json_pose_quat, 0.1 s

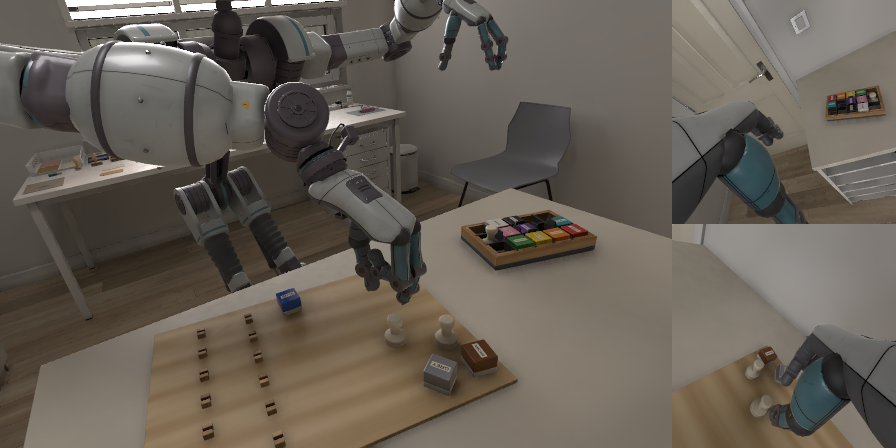R 807 -226 107, 4 0 -100, 100 1 4, 17, tips 22 32 153, 23 84 154, 9 54 93. L 564 423 324, 0 0 -100, -100 0 0, 119, tips 22 14 152, 30 -130 154, 6 -130 154. Camera 1090 -558 425, -67 59 -44, 70 71 -10
{"right": {"position": [0.807, -0.226, 0.107], "rotation": [0.013, 0.703, 0.711, 0.013], "gripper": 0.017, "thumb": [0.022, 0.032, 0.153], "index": [0.023, 0.084, 0.154], "middle": [0.009, 0.054, 0.093]}, "left": {"position": [0.564, 0.423, 0.324], "rotation": [0.000, -0.707, 0.707, 0.000], "gripper": 0.119, "thumb": [0.022, 0.014, 0.152], "index": [0.030, -0.130, 0.154], "middle": [0.006, -0.130, 0.154]}}

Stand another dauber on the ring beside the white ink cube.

{"right": {"position": [0.814, -0.223, 0.081]}, "left": {"position": [0.564, 0.423, 0.323]}}
